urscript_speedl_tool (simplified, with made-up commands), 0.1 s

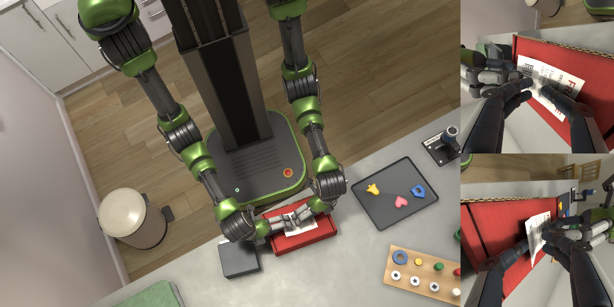R -77 1472 344, 76 59 26, 56 -81 19, 16, tips 0 -18 146, 12 15 147, -12 15 146. L -26 1476 360, -63 71 -31, 64 70 31, 12, tips 0 14 145, 12 -15 147, -12 -15 146. Base. Camera 2394, -16 91 38, 98 17 0

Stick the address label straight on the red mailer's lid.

right: speedl(in_tool([-0.005, -0.006, -0.010, 0.00, 0.00, 0.00]), a=5)
right: rq_move(225)
right: set_thumb([0.000, 0.011, 0.005])
right: set_index([0.000, 0.000, 0.000])
right: set_middle([0.000, 0.000, 0.000])
left: speedl(in_tool([0.000, 0.000, 0.000, 0.00, 0.00, 0.00]), a=5)
left: rq_move(192)
left: set_thumb([0.000, 0.011, 0.000])
left: set_index([0.000, 0.000, 0.000])
left: set_middle([0.000, 0.000, 0.000])
set_base([0.000, 0.000, 0.00])
